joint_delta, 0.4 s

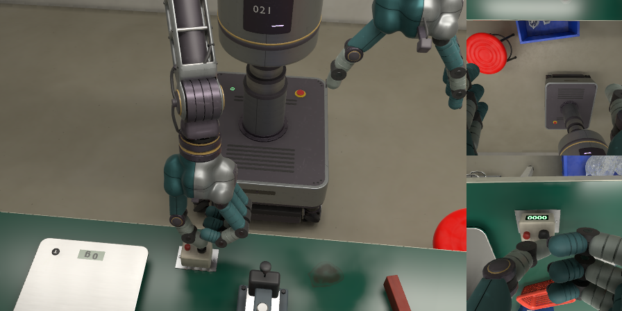R joints -8 70 -8 64 -25 35 -67, 933 -97 852, 25 0 -97, 1 100 0, 0, tips 0 0 232, 37 17 174, 0 18 173, -37 17 174. L joints -6 30 -9 89 -18 61 97, 722 279 1157, 0 0 -100, 0 -100 0, 202, tips 0 120 232, 37 -117 234, 0 -117 234, -37 -117 234. Torso joints 170. Camera 1573 46 1874, -65 -7 -75, -10 99 0

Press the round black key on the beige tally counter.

R504514497498497483504500t500500500i500500500m500501500r500500500 L500501500498500501500500
